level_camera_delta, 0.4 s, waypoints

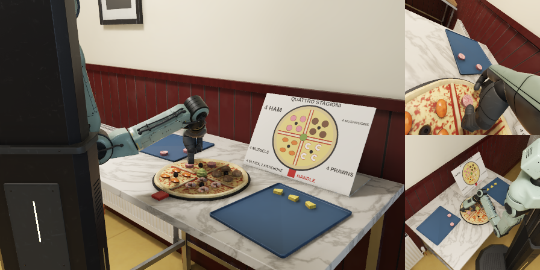R -53 494 1277, 0 100 0, -7 0 100, 27, tips 22 24 129, 22 88 130, 8 52 89, -13 49 79. Base. Camera 1390, 0 29 96, 100 1 0

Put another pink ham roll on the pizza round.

R492490584500546501501t500499500i500501500m500500500r500500500 B500500500
